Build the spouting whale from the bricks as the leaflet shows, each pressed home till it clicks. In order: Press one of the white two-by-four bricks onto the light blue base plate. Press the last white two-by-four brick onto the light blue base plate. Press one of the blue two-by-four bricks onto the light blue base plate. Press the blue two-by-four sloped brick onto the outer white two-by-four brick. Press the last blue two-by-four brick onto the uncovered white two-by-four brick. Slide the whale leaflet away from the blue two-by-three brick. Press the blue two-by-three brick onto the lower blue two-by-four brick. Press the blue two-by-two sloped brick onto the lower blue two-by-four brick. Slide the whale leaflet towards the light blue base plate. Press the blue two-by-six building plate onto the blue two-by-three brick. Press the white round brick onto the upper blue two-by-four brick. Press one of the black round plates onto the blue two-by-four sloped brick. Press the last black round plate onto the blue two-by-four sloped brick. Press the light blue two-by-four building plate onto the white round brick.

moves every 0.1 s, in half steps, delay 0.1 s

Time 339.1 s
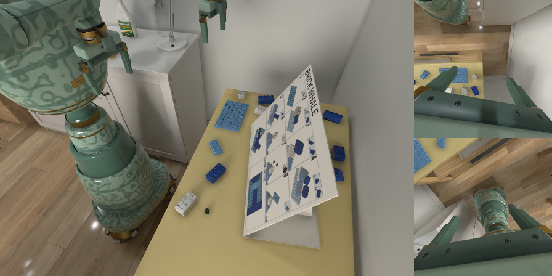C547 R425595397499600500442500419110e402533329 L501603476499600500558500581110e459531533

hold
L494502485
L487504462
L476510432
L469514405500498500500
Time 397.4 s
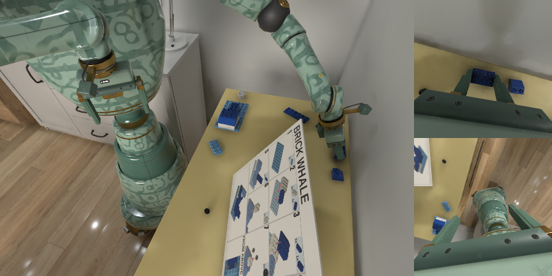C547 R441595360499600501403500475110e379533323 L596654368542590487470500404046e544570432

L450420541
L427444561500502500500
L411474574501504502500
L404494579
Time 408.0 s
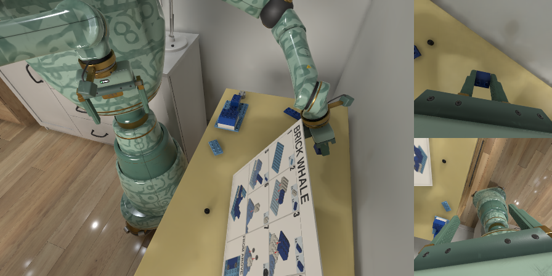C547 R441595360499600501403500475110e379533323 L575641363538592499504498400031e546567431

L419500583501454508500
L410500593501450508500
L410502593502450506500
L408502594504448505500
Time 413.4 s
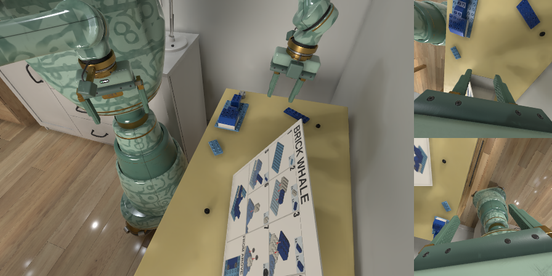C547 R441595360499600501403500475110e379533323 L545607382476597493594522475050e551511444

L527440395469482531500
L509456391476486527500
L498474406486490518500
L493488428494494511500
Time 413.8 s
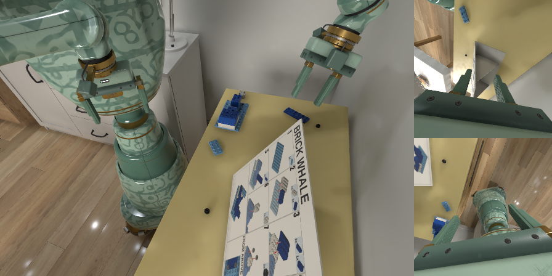C547 R441595360499600501403500475110e379533323 L552593360457585469590538479050e554527443

L490494437495494509500e496586457
L488496438497496508500
L487496439498496505500
L485498439498496505500
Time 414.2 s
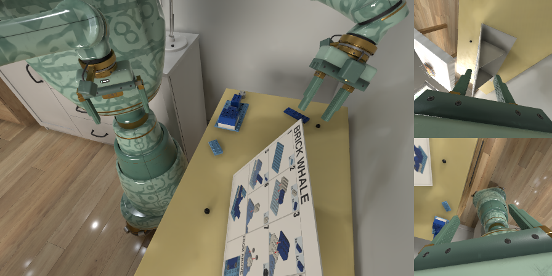C547 R441595360499600501403500475110e379533323 L551591345452580464588543480050e553547434

L484500442
L484500442499498503500
L484500442497498503500
L484500442497498503500
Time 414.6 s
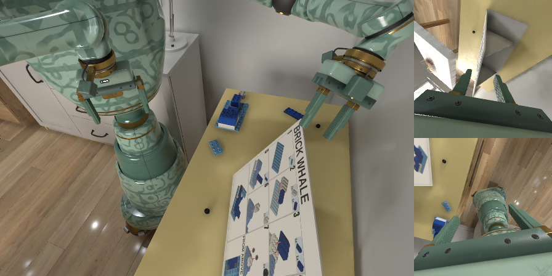C547 R441595360499600501403500475110e379533323 L547591331451578462587546481050e551555421

L484500442499496503500
L483500440499496503500
L481500430499498503500
L481502424500498504500
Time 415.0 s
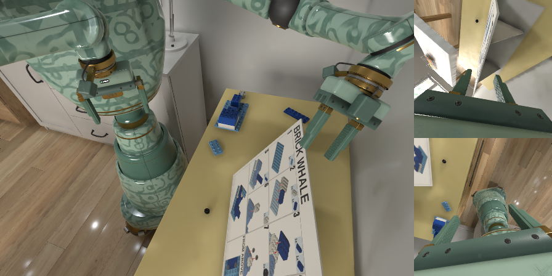C547 R441595360499600501403500475110e379533323 L544591318449576460586548483050e547558408

L483500434
L486500454499498503500
L494498479
L498498494
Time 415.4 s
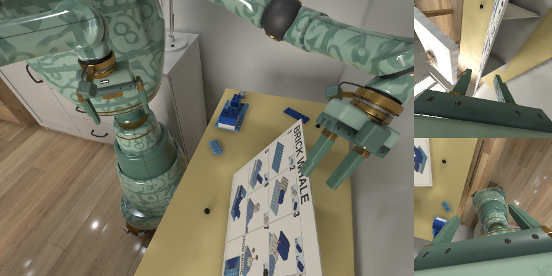C547 R441595360499600501403500475110e379533323 L540591304447575460585551483050e540558392

hold
hold
L488518492
L476536482499498498500
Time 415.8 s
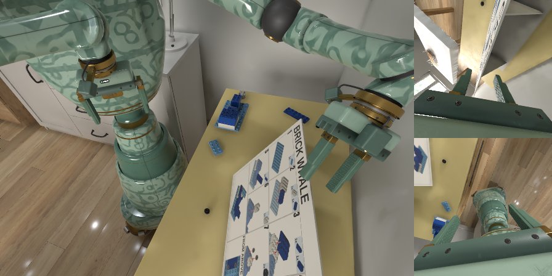C547 R441595360499600501403500475110e379533323 L540591303448575459585550483050e540558392

L472540479
L476536482
L482526488
L486518491
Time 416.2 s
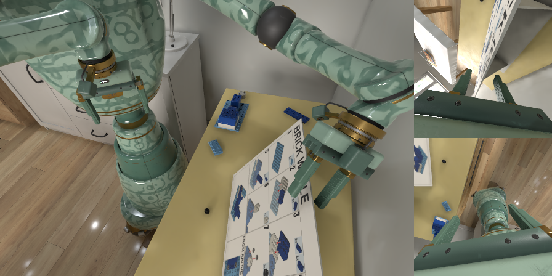C547 R441595360499600501403500475110e379533323 L534599299448575459585550484050e536562389

hold
L497502499
hold
L498500501500500500460
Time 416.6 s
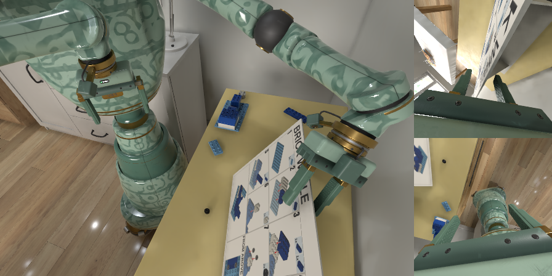C547 R441595360499600501403500475110e379533323 L533601298448575459585550484050e535563389

L498498501500500500460
L498498501500500500460
L501498502500500500489
hold
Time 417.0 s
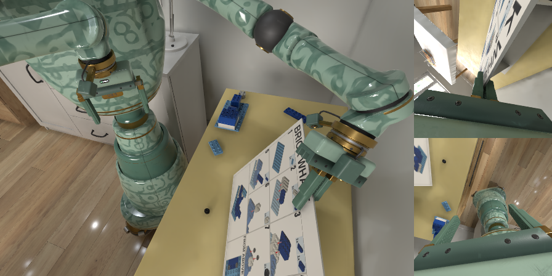C547 R441595360499600501403500475110e379533323 L533601298448575458585550484003e535563389

hold
L500498504
L501494508
L508492520
L515490539
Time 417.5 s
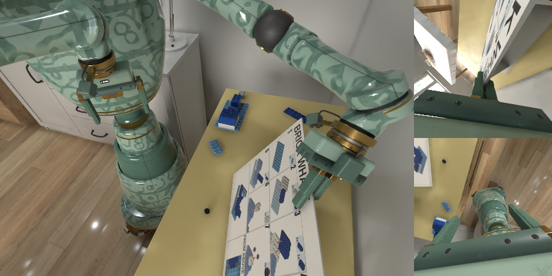C547 R441595360499600501403500475110e379533323 L533601299449575459585550484003e537563391

L523492560
L530494576
L535494589
L537492595
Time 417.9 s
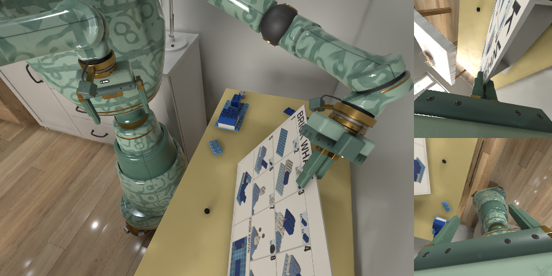C547 R441595360499600501403500475110e379533323 L539600313449575459585550484003e544564407

L536494598500502500500
L536496598
L537496593500500500500
L534494586
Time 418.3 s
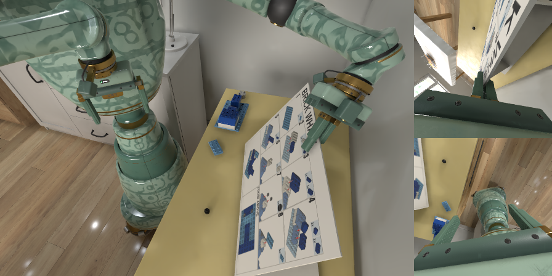C547 R441595360499600501403500475110e379533323 L547600334448575459585550484003e550558427

L527496575
L523498560
L516502541
L510504524
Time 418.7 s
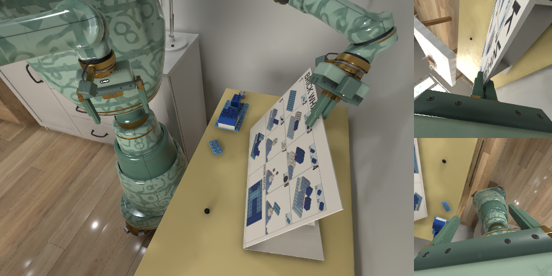C547 R441595360499600501403500475110e379533323 L553600348448575458585550484003e552550438

L503502512
L500500504500500500500
hold
hold
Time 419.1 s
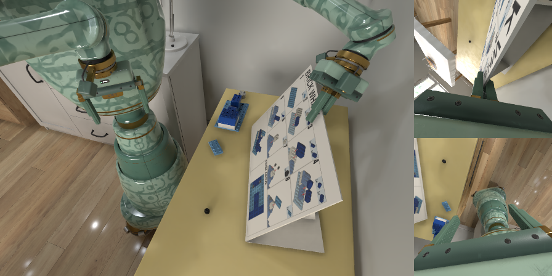C547 R441595360499600501403500475110e379533323 L553601350448575459585550484003e552549439

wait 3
L499496503
hold
hold
L498498501
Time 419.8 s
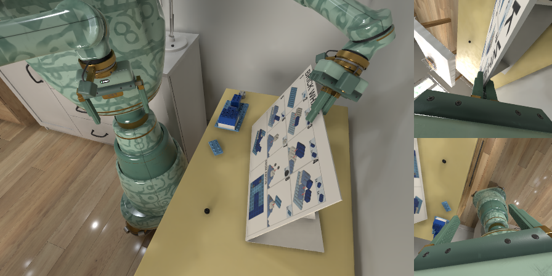C547 R441595360499600501403500475110e379533323 L553601351449575459585550484003e552548439

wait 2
L498500501
L498504501500500500537
L498504501
hold
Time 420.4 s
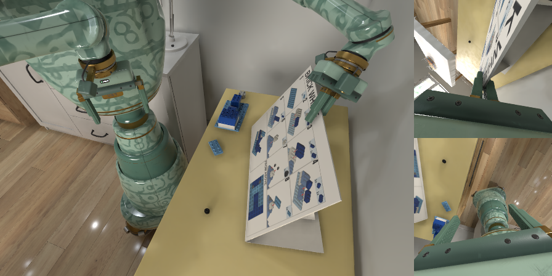C547 R441595360499600501403500475110e379533323 L553602351448575459585550484035e552549439

hold
L501496502
L510480509
L520462518
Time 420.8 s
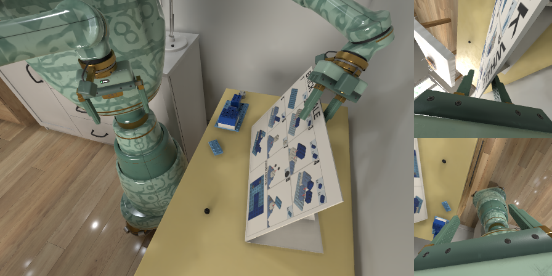C547 R441595360499600501403500475110e379533323 L554600351448575459585550484040e552548439

L529450525
L533444528
L519442516500502500500
L501440502501504497500
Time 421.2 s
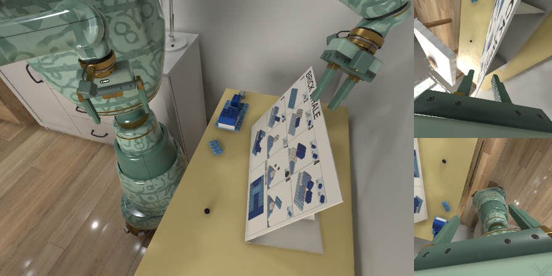C547 R441595360499600501403500475110e379533323 L560590356449575459585550484040e554539441

L477432485504506488500
L456424476506512478500
L435436478511520468500
L422462483516526459500
